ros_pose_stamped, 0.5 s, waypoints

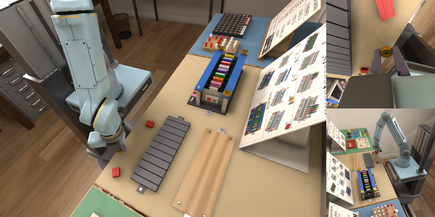R 323 -216 40, 1 0 -100, -85 -52 -1, 24. Base. Camera 632 -383 567, -37 53 -76, 88 46 -11
pose: {position: {x: 0.3227, y: -0.2163, z: 0.0398}, orientation: {x: -0.873, y: 0.488, z: -0.003, w: 0.001}}
gripper: {position: 0.0243}
base: {forward: 0.0000, left: 0.0000, turn_left: 0.000}

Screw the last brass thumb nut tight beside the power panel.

pose: {position: {x: 0.3525, y: -0.1578, z: 0.0709}, orientation: {x: -0.990, y: 0.142, z: -0.003, w: 0.002}}
gripper: {position: 0.0000}
base: {forward: 0.0000, left: -0.0001, turn_left: 0.000}
